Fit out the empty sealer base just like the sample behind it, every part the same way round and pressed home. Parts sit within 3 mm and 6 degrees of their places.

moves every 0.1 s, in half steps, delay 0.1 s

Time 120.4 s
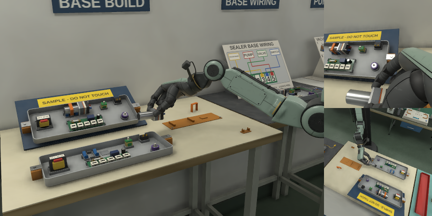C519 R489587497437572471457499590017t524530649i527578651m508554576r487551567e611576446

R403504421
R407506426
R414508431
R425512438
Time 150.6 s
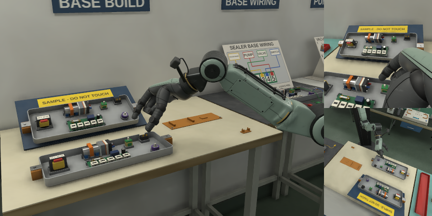C519 R483578453442577472457500590060t519502648i520611650m508553589r486549580e609577433

hold
hold
hold
hold
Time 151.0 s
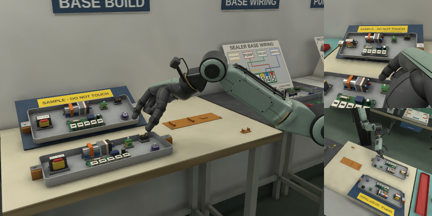C519 R483578453442577472457500590060t519502648i520611650m508553589r486549580e609577433

done
